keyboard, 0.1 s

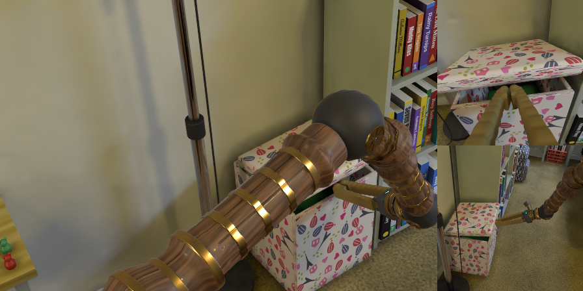R 230 1411 1429, -48 47 74, 84 0 55, 0. Camera 1832, -6 65 76, 100 9 0

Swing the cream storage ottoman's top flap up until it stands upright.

> r8
